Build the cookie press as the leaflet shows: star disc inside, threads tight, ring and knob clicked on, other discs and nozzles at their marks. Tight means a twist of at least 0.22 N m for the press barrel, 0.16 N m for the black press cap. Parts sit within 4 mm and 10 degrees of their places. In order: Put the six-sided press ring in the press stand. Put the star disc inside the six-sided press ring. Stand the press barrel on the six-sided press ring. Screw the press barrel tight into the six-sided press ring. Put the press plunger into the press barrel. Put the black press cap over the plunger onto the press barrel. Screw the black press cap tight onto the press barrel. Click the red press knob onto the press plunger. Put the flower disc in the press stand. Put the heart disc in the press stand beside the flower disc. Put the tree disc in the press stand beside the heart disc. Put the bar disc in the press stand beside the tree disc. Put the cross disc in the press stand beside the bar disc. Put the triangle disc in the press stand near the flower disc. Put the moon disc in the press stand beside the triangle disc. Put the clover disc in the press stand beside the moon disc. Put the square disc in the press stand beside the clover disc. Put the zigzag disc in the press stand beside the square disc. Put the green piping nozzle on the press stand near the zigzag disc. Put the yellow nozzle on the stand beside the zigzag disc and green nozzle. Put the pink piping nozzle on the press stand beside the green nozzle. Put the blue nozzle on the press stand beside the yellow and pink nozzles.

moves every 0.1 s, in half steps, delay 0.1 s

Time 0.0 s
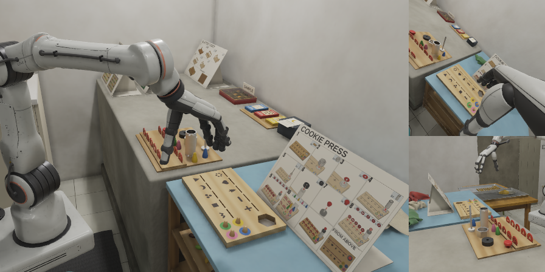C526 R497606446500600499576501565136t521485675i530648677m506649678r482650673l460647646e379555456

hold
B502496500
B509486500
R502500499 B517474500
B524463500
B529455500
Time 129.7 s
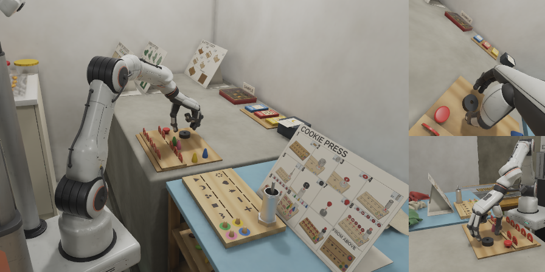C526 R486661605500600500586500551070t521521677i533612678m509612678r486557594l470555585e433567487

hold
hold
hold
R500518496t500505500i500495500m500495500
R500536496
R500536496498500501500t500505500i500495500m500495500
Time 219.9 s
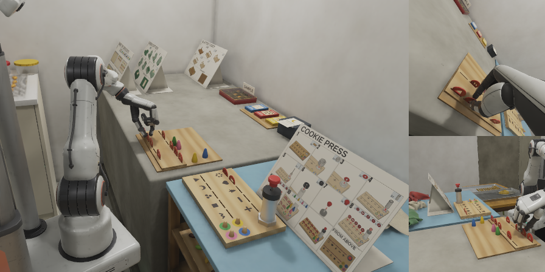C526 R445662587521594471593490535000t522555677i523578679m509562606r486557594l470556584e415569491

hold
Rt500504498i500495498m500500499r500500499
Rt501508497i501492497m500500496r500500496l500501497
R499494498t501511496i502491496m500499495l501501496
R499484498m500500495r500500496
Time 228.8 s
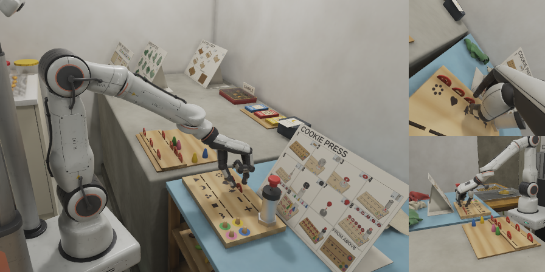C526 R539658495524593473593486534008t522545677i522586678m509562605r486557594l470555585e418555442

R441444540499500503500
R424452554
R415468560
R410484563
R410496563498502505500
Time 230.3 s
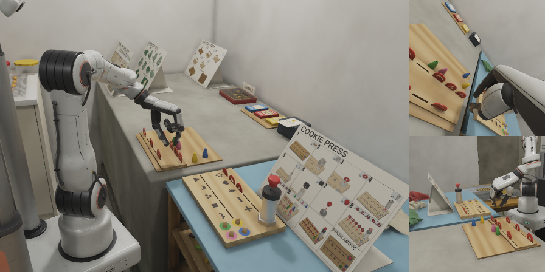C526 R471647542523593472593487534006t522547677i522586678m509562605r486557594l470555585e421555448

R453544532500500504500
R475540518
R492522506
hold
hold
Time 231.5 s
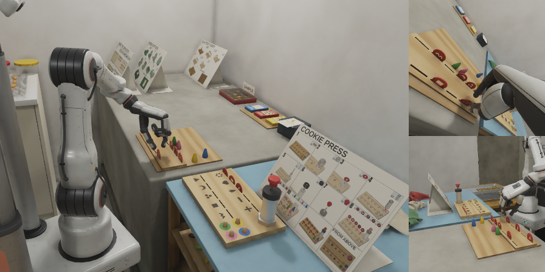C526 R462656549521594472594489534006t522547677i522586678m509562605r486557594l470555585e420556456

R501528497t500506500i501494500
R501518497t500506500i501494500
R501508497t500506500i500494500
R501502497t500506500i500494500
Rt501504498i501496498r500500499
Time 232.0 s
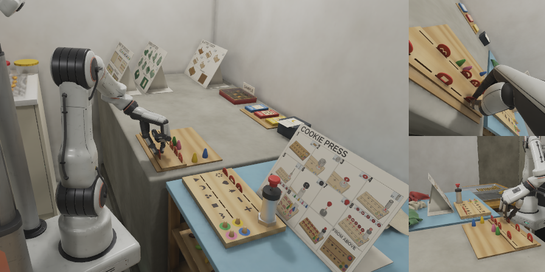C526 R462662548521593471593490535000t521556677i523578679m509562605r486557594l470555585e421556458

Rt501507497i501492497m500500497r500501497l500501497
R501498497t501510496i502489496m500499495r500500496l501500496
R502494499i502490496r500500496l501501496
R502484499t501510497i502489496m500500495r500500496l501501496
R499474498m500500495r500500496l501501496
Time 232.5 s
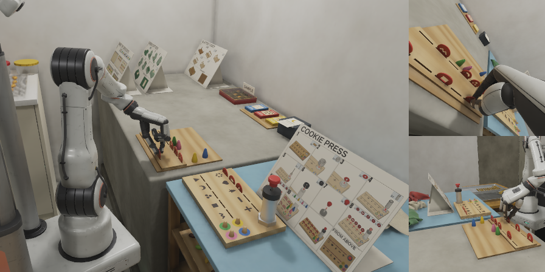C526 R462661548521593471593490535000t521557677i523576678m509561601r486557589l470556580e421556458

R499466498r500501496l500501497
R501466497m500500496r499501496l500501497
R502478499m500500496r499501496l500501497
R501492497
Rm500501496r500501497l500501497
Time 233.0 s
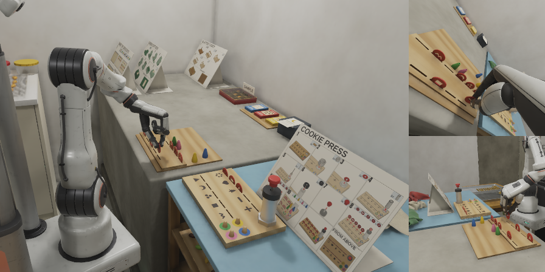C526 R462654549521593471593490535000t521557676i523577678m509561593r486558583l470558575e421556455

hold
hold
R507482492m500502498r499502499
R519464485
R542454466
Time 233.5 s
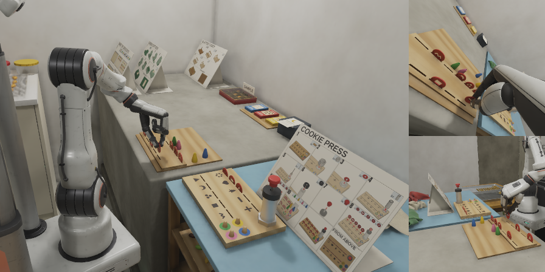C526 R463652548521593471593490535000t521557676i523576678m509564589r486560580l469559573e421555452

R563454450
R575470437
R583488432501502497500
R586498428
R586500428
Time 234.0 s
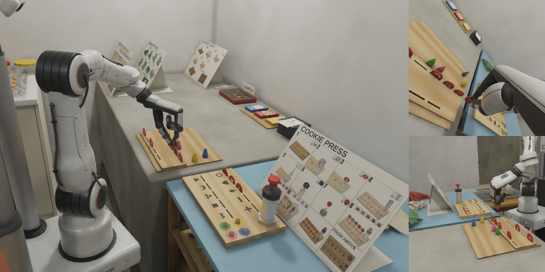C526 R482644533520594471593490534000t521557676i523576678m509565589r485560580l469559573e419555437

R586500428
R585500431
R587498430500500496500
R586498428
R586498428
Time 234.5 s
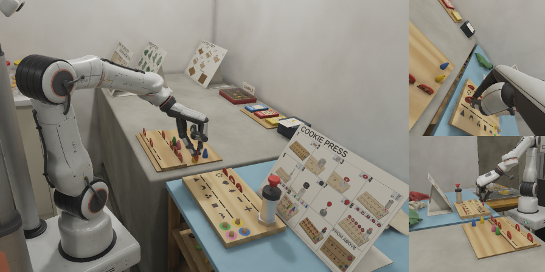C526 R506644514520594471593490534000t521557676i523576678m509565589r485560580l469559573e412556430

R586500428500500496500
R586500428
R586502428
R586506428
R583516432499500494500
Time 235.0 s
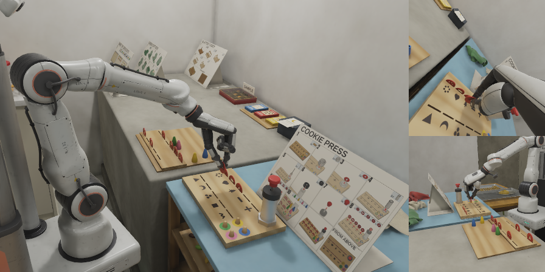C526 R529645495520594472593490534000t521557676i523576678m509565589r485560580l469559573e410556435

R577534437
R562548448
R541548464
R520538482
R506520493
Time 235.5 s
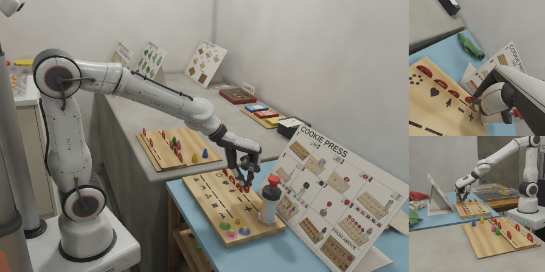C526 R546655482521594472593489534000t521557676i523576678m509565589r485560580l469559573e418555442

R499508498
hold
hold
hold
R500502500502502499500
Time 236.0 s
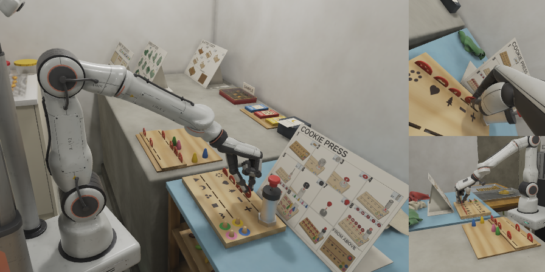C526 R546657481522593471593488534000t521557676i523576678m509565589r485560580l469559573e418555442

R500506500
R500508500
R500508500
hold
R497504499
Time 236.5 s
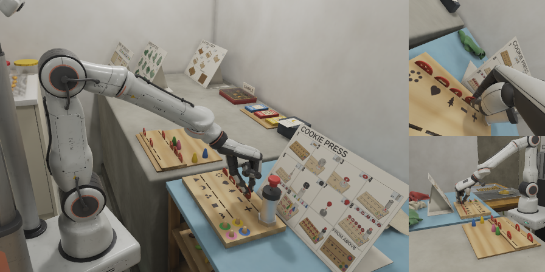C526 R546658481523593472593487534000t521558676i523576678m509565589r485560580l469559573e419555443

hold
R499504498
hold
hold
R499496498
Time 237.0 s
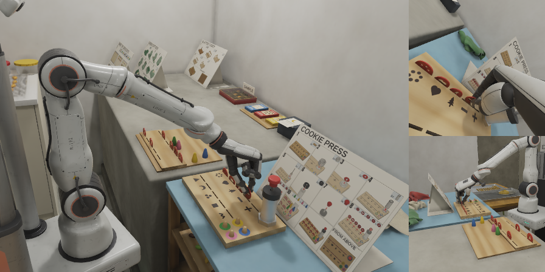C526 R546658481523593472593487534000t521558676i523576678m509565589r485560580l469559573e419555443

R499490498
R500490500
R500494500
hold
hold
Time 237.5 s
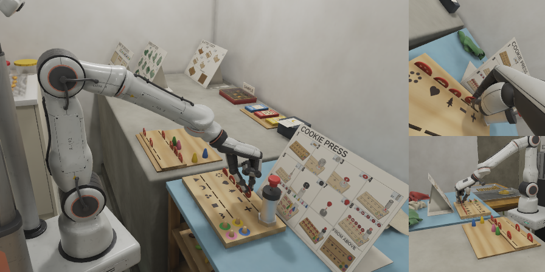C526 R546657481522593472593488533000t521557676i523576678m509565589r485560580l469559573e418555442

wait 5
R499502498501502502500
R497506499
R499508498
R499506498
R499504498
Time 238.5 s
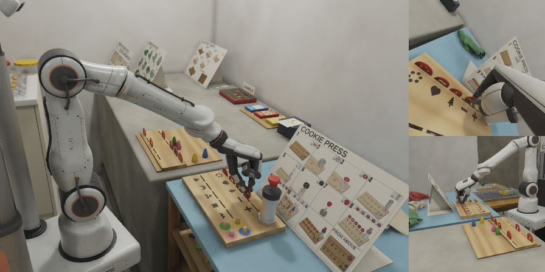C526 R546658481521594472594488533000t521557676i523576678m509565589r485560580l469559573e419555443

R500504500
R500502500
Rt502509497r500501499
hold
hold
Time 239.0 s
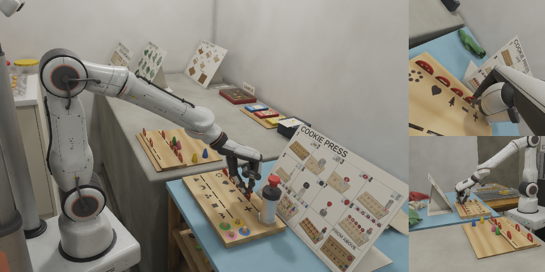C526 R546659481521594472594488533000t521557676i523576678m509565589r486560580l469559573e419555443

R499508498
R499516498
R500518500
R500514500
hold
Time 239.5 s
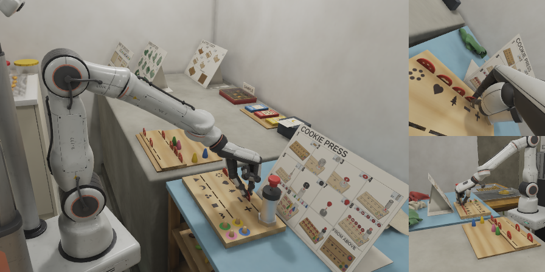C526 R546662481521594472594488533000t521557676i523576678m509565589r486561580l469559572e421555444

R497502499
hold
hold
Rt501507498i501492498
R500500500t500502499i500497499
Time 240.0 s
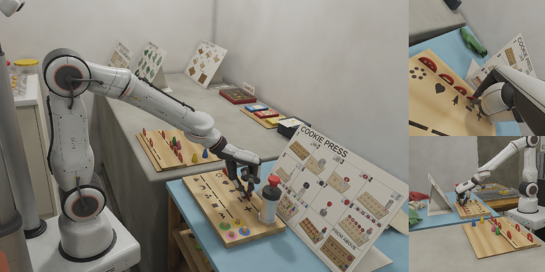C526 R546663481521594472594488533000t521557676i523577678m509564589r486561580l469559572e421555444

Rt500499500i500501500
Rt500499500
R499500498t500499500i500502500
Rt501498500i500502500
Rt500494500i499506500m500499502r500499502l500499502
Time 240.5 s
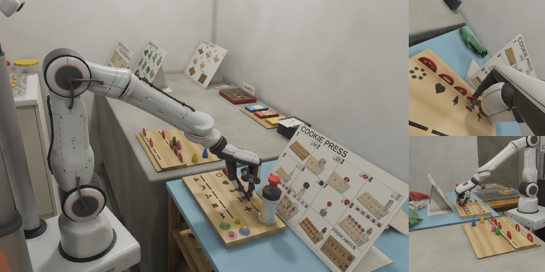C526 R546663481521594472594488533000t521555676i523579678m509564589r486561580l469559572e421555444

Rt501490500i499508500m500500503r500496504l500499504
Rt500489500i499506500m500499507r500498508l500498504
Rt500490500m499498511r500499506l501498508
Rr500500504
Rt501495501m499502505r500500503l501499506
